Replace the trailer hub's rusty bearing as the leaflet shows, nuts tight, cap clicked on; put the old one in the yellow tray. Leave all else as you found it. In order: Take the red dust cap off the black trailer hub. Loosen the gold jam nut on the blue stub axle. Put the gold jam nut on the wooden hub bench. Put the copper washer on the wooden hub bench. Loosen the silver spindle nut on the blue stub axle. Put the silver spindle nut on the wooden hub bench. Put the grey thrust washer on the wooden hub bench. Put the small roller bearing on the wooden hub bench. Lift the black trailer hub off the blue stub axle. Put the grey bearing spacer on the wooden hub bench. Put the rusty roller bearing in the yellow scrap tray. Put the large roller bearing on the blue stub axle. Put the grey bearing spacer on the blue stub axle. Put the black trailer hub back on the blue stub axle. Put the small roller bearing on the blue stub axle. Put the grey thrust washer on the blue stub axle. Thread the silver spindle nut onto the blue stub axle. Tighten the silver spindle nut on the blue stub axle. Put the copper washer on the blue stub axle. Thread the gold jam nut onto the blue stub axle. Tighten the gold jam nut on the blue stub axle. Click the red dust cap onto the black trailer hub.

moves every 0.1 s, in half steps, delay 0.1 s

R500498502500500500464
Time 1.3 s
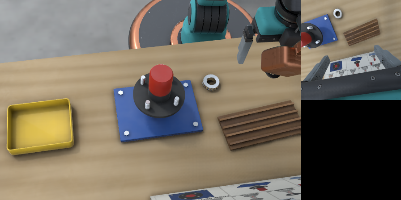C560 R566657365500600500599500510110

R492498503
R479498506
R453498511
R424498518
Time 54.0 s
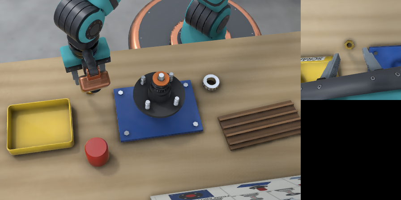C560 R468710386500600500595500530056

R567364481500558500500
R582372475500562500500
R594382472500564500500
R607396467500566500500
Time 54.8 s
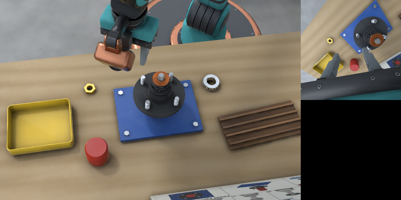C560 R497675377500600500593500463056

R597520472500550500500
R566554482499540498500
R538578490499530498500
R519574496
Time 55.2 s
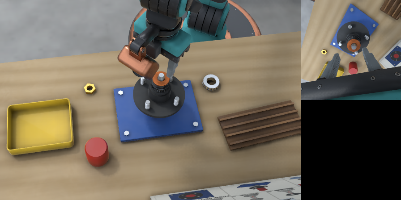C560 R511678372500600501579501439056

R508558501
R504534502
hold
hold
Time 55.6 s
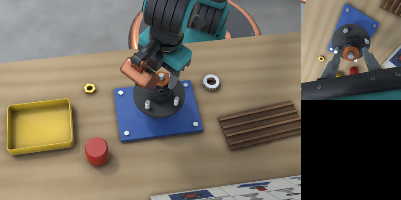C560 R513688372500600500576500435056

hold
hold
R500498503500500500460
R500498503500500500460
R501498502500500500460
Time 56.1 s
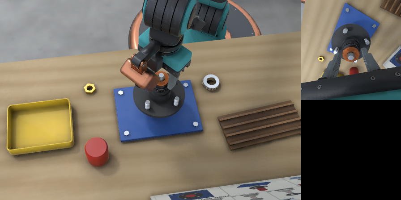C560 R513688372500600500576500435042

R501498502500500500490
R501494502500500500490
R501480502500500500490
R500462503498502501500
R495438507498506501500
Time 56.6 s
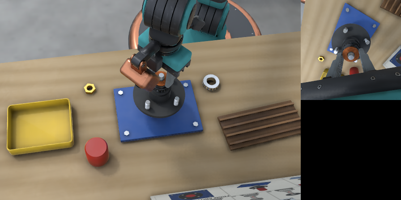C560 R513688372500600501576500435039

R487420516500514500500
R465416536500526500500
R443424559500536500500
R421450579500544500500
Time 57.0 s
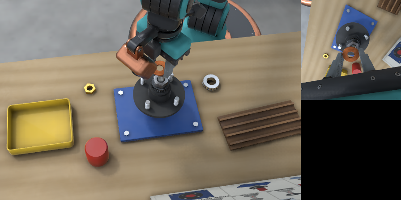C560 R511677373500600500572500430039

R407478594500550500500
R403516596502554501500
R405548592502558501500
R414578584502560501500
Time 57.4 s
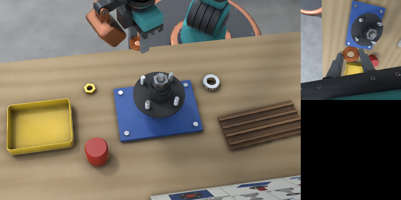C560 R497672386501600499551499414039

R426600573501562503500
R441618561501562503500
R453630551501562502500
R466638538502558502500
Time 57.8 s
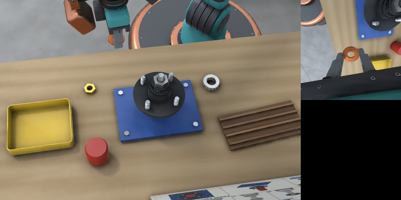C560 R484686398501600500520500402039

R472644529500556502500
R481642519500550502500
R491636514500544500500
R495616511500532500500
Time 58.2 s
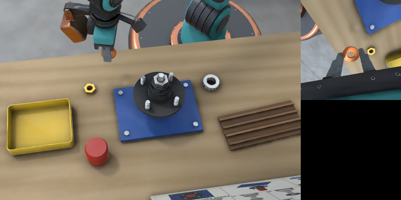C560 R479709403500600500489500401039

R499594506500522500500
R501562504
R502536501
hold
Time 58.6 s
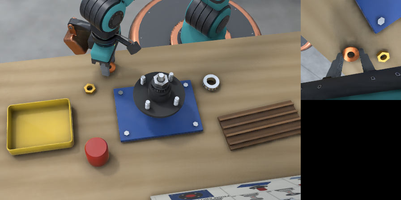C560 R478726404501600500474500403039

hold
hold
hold
R501498502500500500513
hold
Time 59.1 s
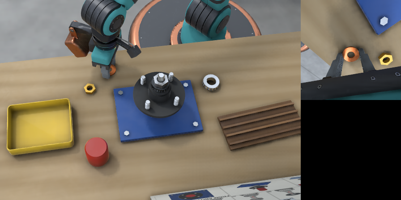C560 R478728404500600500473500404039

hold
hold
R502488501
R502472501
R504440501500508500500
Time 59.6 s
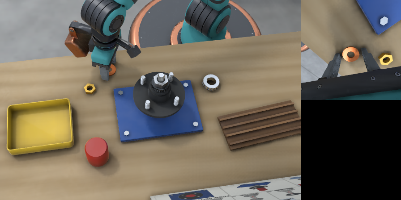C560 R478728404500600500473500404052

R506404498500520500500
R510376493500534500500
R519358486500544500500
R530356476500552500500
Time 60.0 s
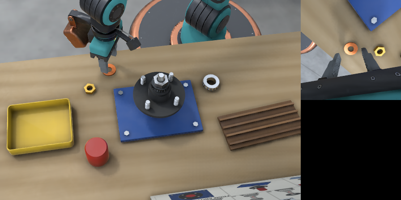C560 R479716404500600500465500406052

R539356465500558500500
R553364454500564500500
R565374442500568500500
R577390430500568500500
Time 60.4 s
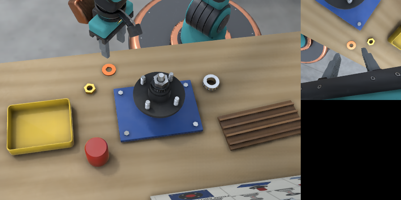C560 R484693399500600500439500421052

R589406419500568500500
R599428411498566499500
R605454406498562499500
R600486410498558499500
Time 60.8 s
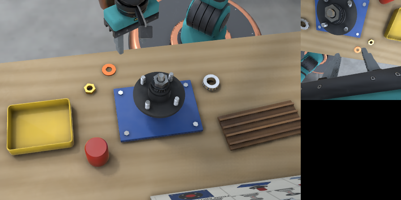C560 R497677386499600500414499449052

R586518423499552497500
R562550445499542497500
R536572469499528498500
R518578486
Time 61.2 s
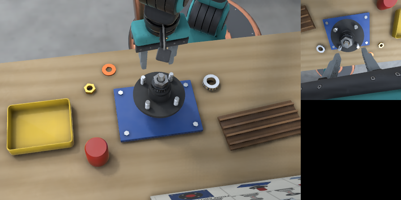C560 R511678373499600500403499477052

R507568497
R502546500500502500500
R502524502
hold
